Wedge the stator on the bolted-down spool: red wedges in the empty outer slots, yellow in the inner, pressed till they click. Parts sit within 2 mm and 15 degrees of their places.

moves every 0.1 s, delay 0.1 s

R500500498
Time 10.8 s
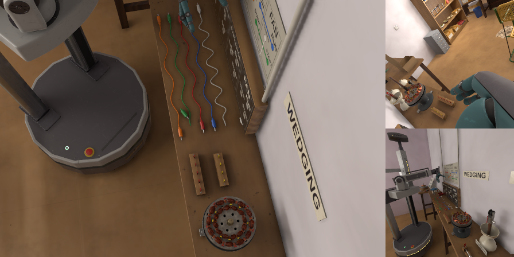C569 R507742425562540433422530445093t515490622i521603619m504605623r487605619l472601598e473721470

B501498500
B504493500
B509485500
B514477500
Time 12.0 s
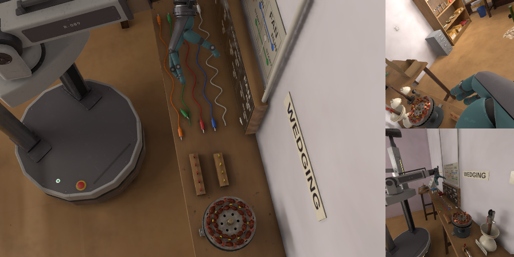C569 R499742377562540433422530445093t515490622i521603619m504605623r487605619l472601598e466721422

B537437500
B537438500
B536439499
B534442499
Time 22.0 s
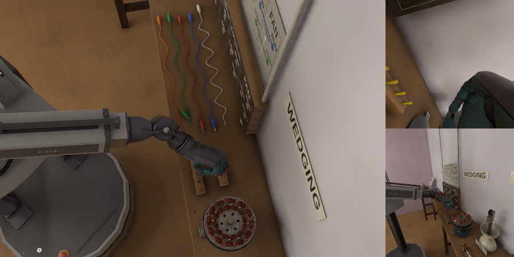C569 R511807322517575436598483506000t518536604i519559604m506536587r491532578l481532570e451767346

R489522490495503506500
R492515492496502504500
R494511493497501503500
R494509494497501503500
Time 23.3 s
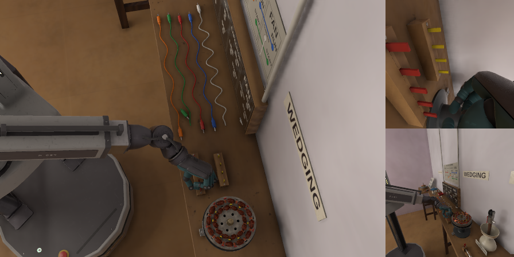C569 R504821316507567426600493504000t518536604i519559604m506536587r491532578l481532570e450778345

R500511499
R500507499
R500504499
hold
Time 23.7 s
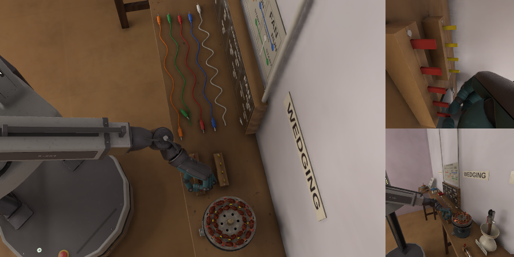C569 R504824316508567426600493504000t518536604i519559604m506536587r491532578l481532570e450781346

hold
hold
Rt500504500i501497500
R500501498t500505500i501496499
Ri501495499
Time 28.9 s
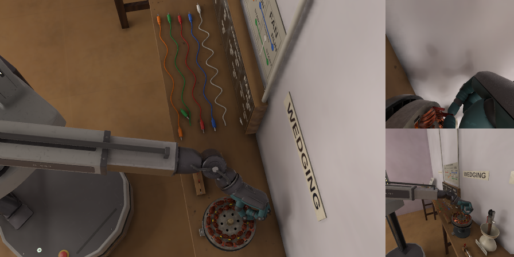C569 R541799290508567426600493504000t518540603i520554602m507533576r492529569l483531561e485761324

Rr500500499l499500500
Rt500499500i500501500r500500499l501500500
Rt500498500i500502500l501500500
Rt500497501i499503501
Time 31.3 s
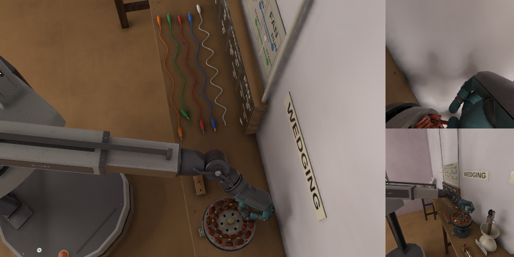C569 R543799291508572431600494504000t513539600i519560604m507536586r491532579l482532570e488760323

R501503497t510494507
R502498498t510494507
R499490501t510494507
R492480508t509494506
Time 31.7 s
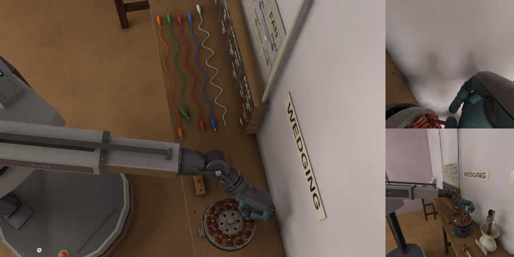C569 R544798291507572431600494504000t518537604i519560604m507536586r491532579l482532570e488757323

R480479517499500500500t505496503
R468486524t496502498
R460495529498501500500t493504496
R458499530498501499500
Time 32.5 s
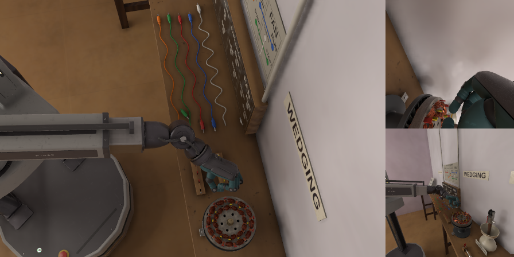C569 R518792311508569428600493504000t518536604i519560604m507536586r491532579l482532570e462753340

R469530521499501501500
R477537516499501501500
R485540511499500500500
R491539506
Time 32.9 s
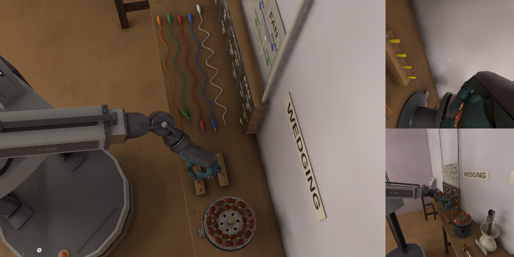C569 R504805321508567426600492504000t518536604i519560604m507536586r491532579l482532570e449766350

R495535502
R498530500500500501500
R499525500
R500520500
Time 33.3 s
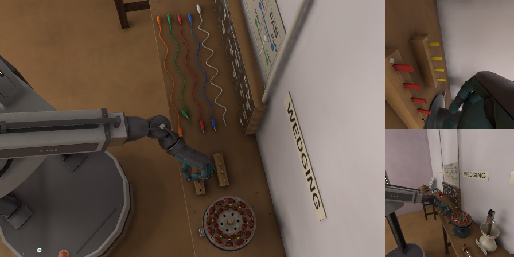C569 R503819322508566426600493504000t518536604i519560604m507536586r491532579l482532570e448777351

R500514499
R500509499
R500505499
hold
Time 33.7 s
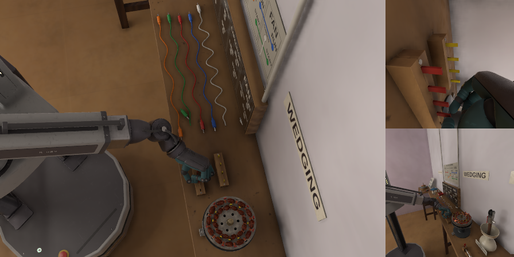C569 R502825323508566426600493504000t518536604i519560604m507536586r491532579l482532570e448781351

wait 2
Rt500502500i501497500
R500499498t500504500i501496499
Ri501495499
Rt500503500i500495499
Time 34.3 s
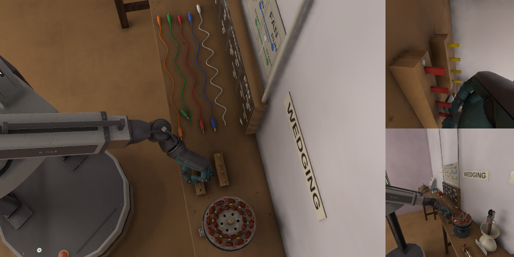C569 R502825323508567426600493504000t518538604i519557604m507536586r491532579l482532570e448781351

hold
Rt500499499i500499499r500499499
Rt501501497i501498498m500499496r500499496l501500497
Rm500498496l501499496
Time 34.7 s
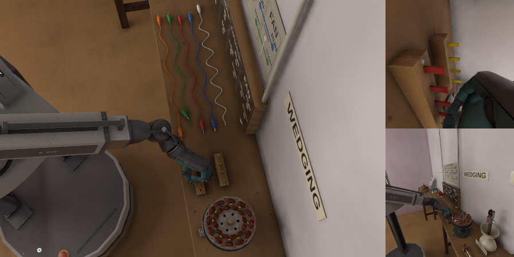C569 R502825323508567426600493504000t517539604i519554603m507536586r491531579l482532570e448781351

Rt500503498i500497498m500498496r501499496
Rm500498496r500499496l501499496
R500498499m500499496r500499496
R500494499m500499496r500499496l501500497
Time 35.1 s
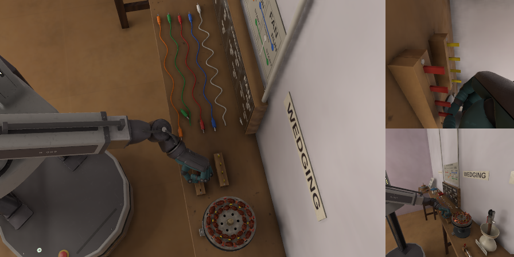C569 R502825323508567426600493504000t518539603i520553602m507534581r492530574l483531565e448781351

R500487499500501500500m500500497r500499496l501500498
R500478499500502500500m500500497r500499496
R501468498500505500500
R502459497500510500500
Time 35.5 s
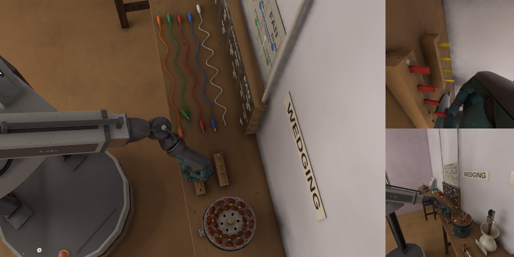C569 R502818323506567426600493502000t517539603i520553602m507533577r492529570l483531562e449773352

R503454493500513500500
R504451488500515500500
R505453479499515500500
R506459469499515500500
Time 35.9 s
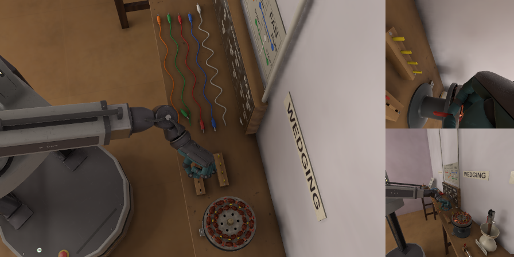C569 R503801320494567426599493486000t517539603i520553602m507533576r492529570l483530561e454761353

R507471460499515500500
R507485455499514500500
R507497457499513500500
R506505462499511500500
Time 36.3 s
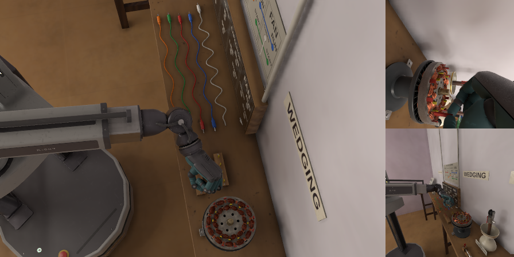C569 R505788303477567429593493463000t517539603i520553602m507533576r492529570l483530561e466751342

R505511471499508500500
R503515481500504500500
R501514490500502499500
R500510496
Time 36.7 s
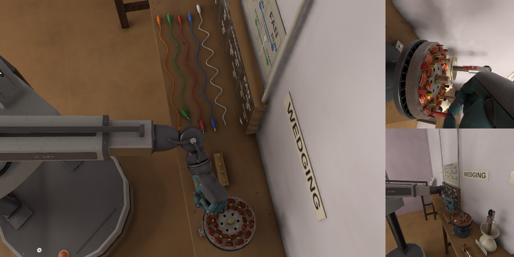C569 R506793293470567432589493454000t517539603i520553602m507533576r492529570l483530561e471756336

R500506498
hold
hold
hold
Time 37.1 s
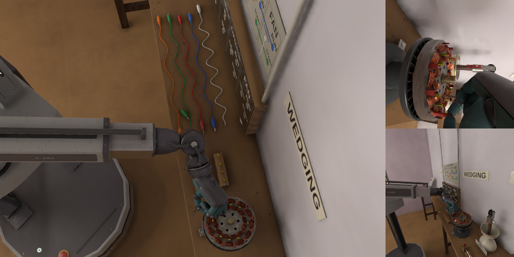C569 R506795293470567432588492454000t517539603i520553602m507533576r492529570l483530561e471757336

R500501499
R501503499
R501504499
R500504499
R500503499
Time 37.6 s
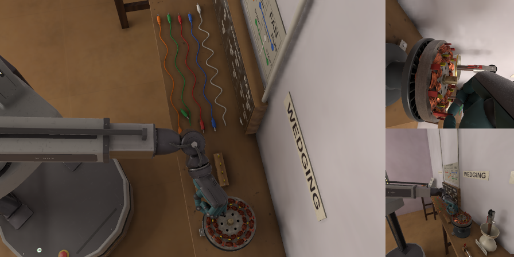C569 R507796293470567432588492454000t517539603i520553602m507533576r492529570l483530561e471758336

R500503499
hold
R500502498
R500503498
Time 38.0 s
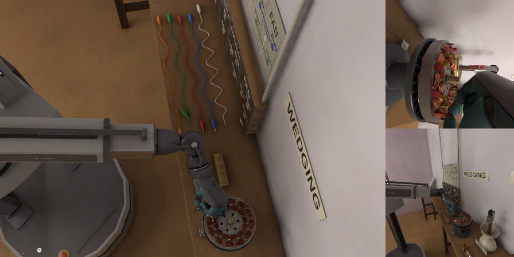C569 R507797293470567432588492454000t517539603i520553602m507533576r492529570l483530561e471759336

R500504499
R500504499
R500504499
R500504499
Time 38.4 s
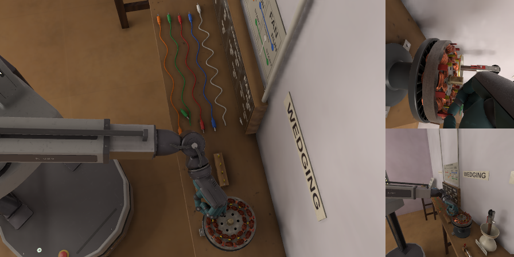C569 R507799293470567432588492454000t517539603i520553602m507533576r492529570l483530561e471761336

hold
hold
hold
Rt500501500i500499500r500500499
Rt500500499i500500499r500501500
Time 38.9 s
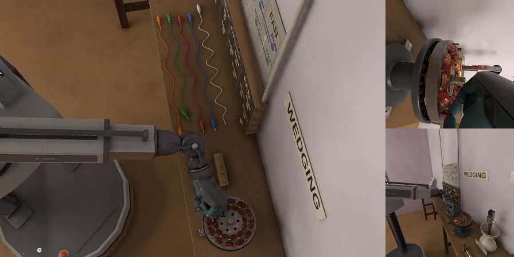C569 R507800293470567432588492454000t517539603i520553602m507533576r492529570l483530561e471761336

Rt500499500i500501500r499500500
Rr500500499
Rt500498500i500501500r500500499
Rt500498500i500501500
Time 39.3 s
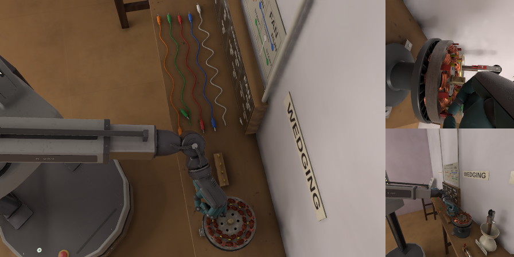C569 R507799293470567432588492454000t517538603i520554602m507533576r492529570l483531561e471761336

Rt500497500i499503501
Ri499504501m500501503r500500502l500500502
Rt500500501i499504501m500502507r500501503l499501504
Rm499502507r500502506l499501505
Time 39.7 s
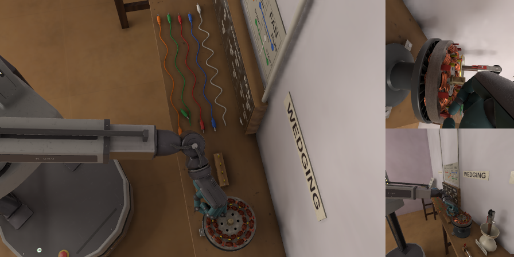C569 R507799293470567432588492454000t517535603i519558603m507534578r492529571l483530562e471761336

R500498498m499501505l500501505
R500496498501500500500m500501503r499501504l500501505
R501494498502500500500m500501503l500501504
R502493498503500500500m500501503
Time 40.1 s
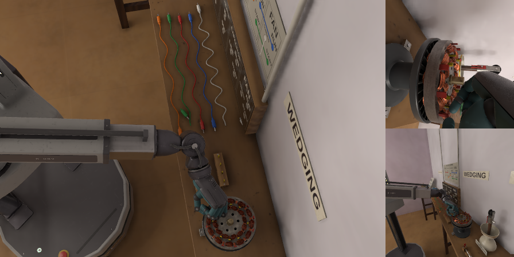C569 R507798293470567432588493454000t517536604i519560604m506535584r491531577l482532569e471759336

R503494497503500499500
R506497497504500499500
R506500497
R504503497502500500500
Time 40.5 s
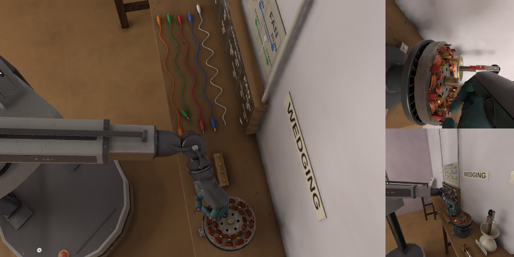C569 R508797292471570435588494453000t517536604i519560604m506536587r491531578l482532570e472757334

R501506498502500499500
R500507499
R499508500
R499509499
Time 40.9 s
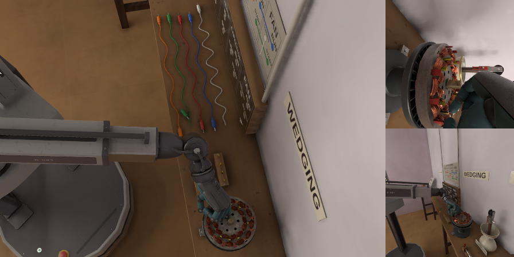C569 R509799292471572437588494453000t515538603i519560604m506536587r491531578l482532570e473758333

R499509499t504498502
Rt506497503
Rt507497504
Rt508496506
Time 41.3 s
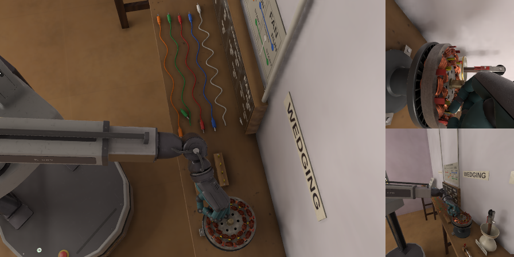C569 R509800292471572437588494453000t513539600i519560604m506536586r491531578l482532570e473759334

Rt509496506
R500503497t510495507
R501498497t511495507
R502489501499499500500t511494506
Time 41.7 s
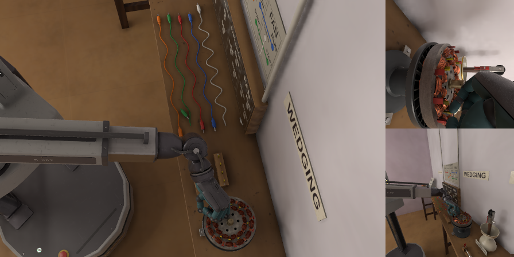C569 R509799292471572437588494453000t515538602i519560604m506536587r491531578l482532570e473758333

R502479508499497500500t510495505
R498477522499494500500
R492485537498490500500t495502498
R487496545498487500500t492503497
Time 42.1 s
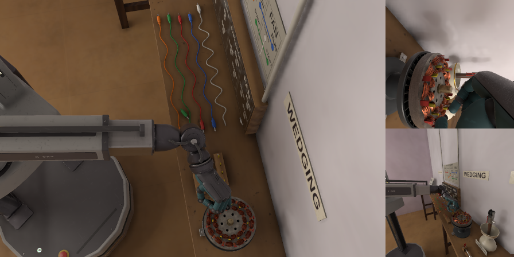C569 R508791301477571434592494461000t524533607i519560604m506536587r491531578l482532570e469752340

R486503548498486500500t493503497
R487512546498486500500
R488523542498486500500
R490533533499486501500
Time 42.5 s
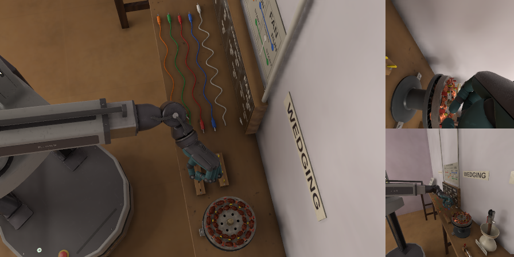C569 R503796321491568428598492481000t518536604i519560604m506536587r491531578l482532570e456757354

R492539524499487501500
R494540515499488500500
R496538508500489500500
R498534504500491500500
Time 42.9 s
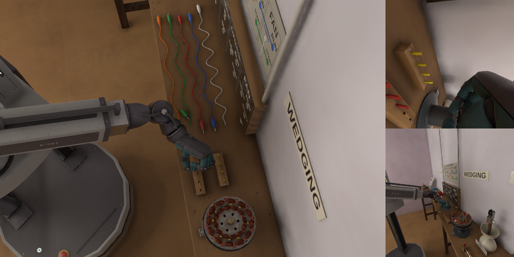C569 R501812329504567426600493499000t518536604i519560604m506536587r491531578l482532570e448770357

R499530501
R500524500501498500500
R500519499
R500513499
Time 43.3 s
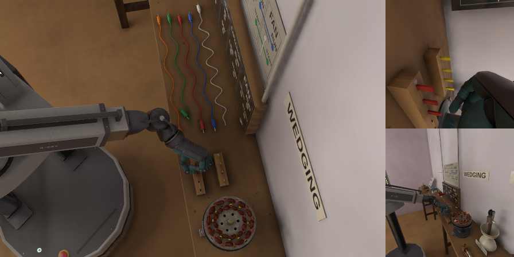C569 R501821330508566426600493504000t518536604i519560604m506536587r491531578l482532570e447778357

R500509498
R500505498
hold
hold
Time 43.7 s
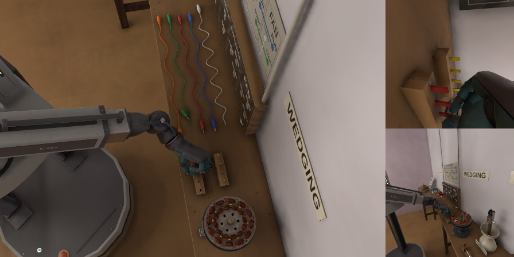C569 R501825329508567426600493504000t518536604i519560604m506536587r491531578l482532570e447781356

hold
Rt500502500i500497500
R500499499t500504500i501496500
Ri501496499
Rt500503500i501495499
hold
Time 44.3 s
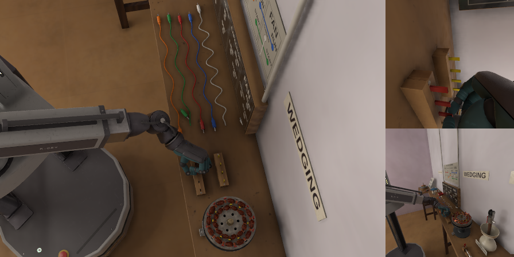C569 R501825329508567426600493504000t518539605i520556603m506536587r491531578l482532570e447781356

Rt500499499i500499500
Rt500501497i500498498m500500498r500500498l501500500
Rm500498496r501499496l501499497
Rt501503498i501497498m500498496l501499496
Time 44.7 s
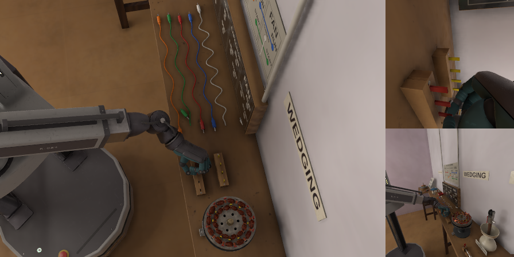C569 R501825329508567426600493504000t517539603i520554603m506536586r491531578l482532569e447781356

Rm500498496r500499496l501499496
R500498499i500498499m500498496r500499496l501500497
R500494499t500503499i500498499m500499496r500499496l501500497
R500486499500499500500m500499496r500499496
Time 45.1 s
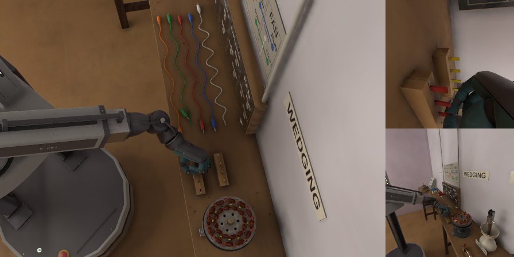C569 R501825329508567426600493504000t518539603i520553602m506534581r492530574l483531565e447781356

R500476499500497500500r500499496l501500498
R503470499500492500500m500500497r500500496
R508466500500486500500
R516466499500482500500
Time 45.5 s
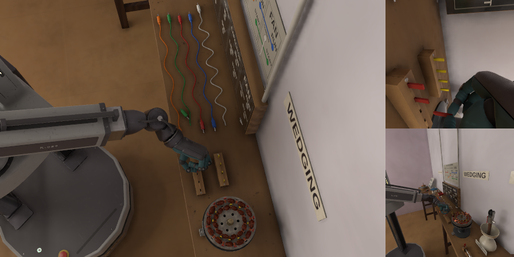C569 R502814330514567427599493512000t517540603i520553602m507533577r492529570l483531561e445770353

R524467498500480500500
R528467493500480500500
R528467488500480499500
R524469482501480499500
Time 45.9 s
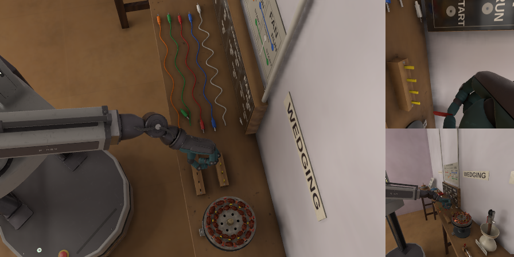C569 R511801329531567432593494536000t517540603i520553602m507533576r492529569l483531561e447761346

R518473476501481499500
R513478473500481499500
R507486473500481499500
R505492474500481499500
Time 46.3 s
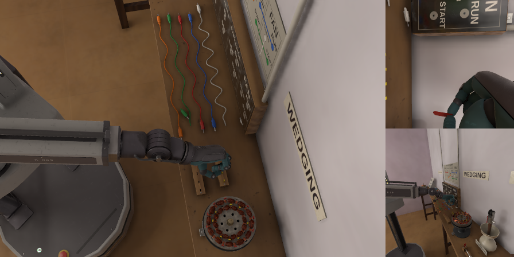C569 R520789320551566445577493563000t517540603i520553602m507533576r492529569l483531561e450751326

R511496474500481500500
R519498475500481499500
R524503476500481499500
R524507479500484499500
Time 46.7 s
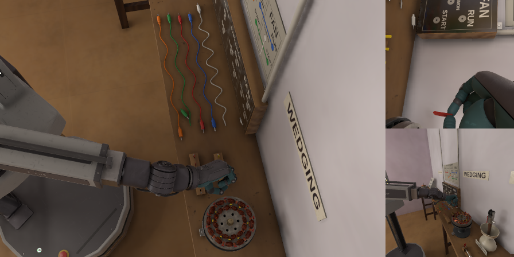C569 R525788311562566458561493579000t517540603i520553602m507533576r492529569l483531561e454751312

R518511484501489500500
R510513490501495500500
R504511496500498500500
R501508498
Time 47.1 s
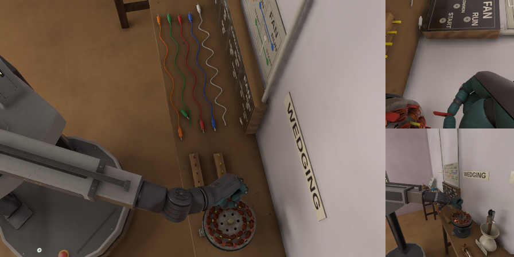C569 R532792305569566470546492588000t517540603i520553602m507533576r492529569l483531561e464755301

hold
hold
hold
R500501499
R499503499
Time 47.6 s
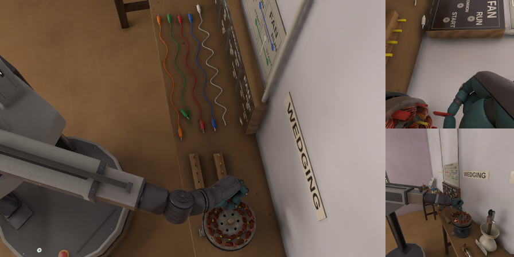C569 R533794305569566470546492588000t517540603i520553602m507533576r492529569l483531561e464757300

R499504499
R499505499
hold
R500502499
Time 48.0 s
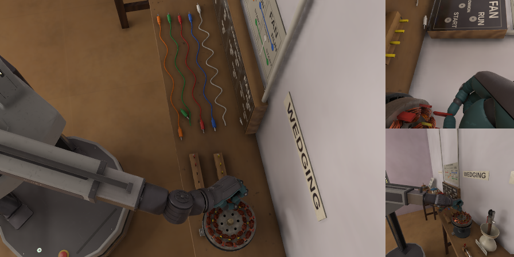C569 R532796305569566470546492588000t517540603i520553602m507533576r492529569l483531561e464758300

R500502499
hold
R499501498
R499502498
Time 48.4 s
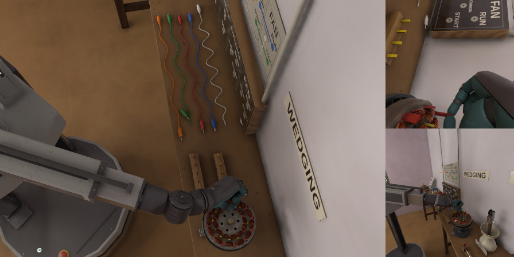C569 R532796305569566470546492588000t517540603i520553602m507533576r492529569l483531561e464759300

R500502499
R500502499
R500503499
R500504499
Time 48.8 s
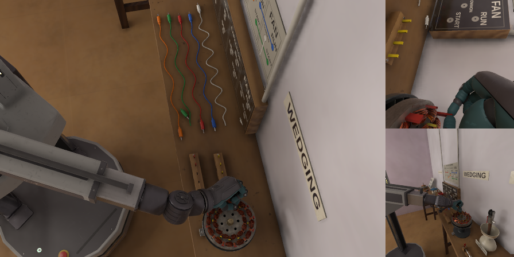C569 R532797305569566470546492588000t517540603i520553602m507533576r492529569l483531561e464760300

R500504499
R500504499
hold
hold
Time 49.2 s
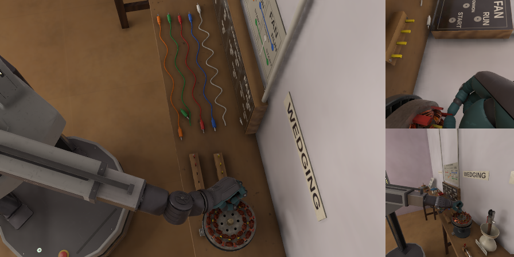C569 R532799305569566470546492588000t517540603i520553602m507533576r492529569l483531561e464761300

hold
Rt501501500
Rt500501500i500499500r500500499
Rt500499500i500501500r500500501
Rr499500500
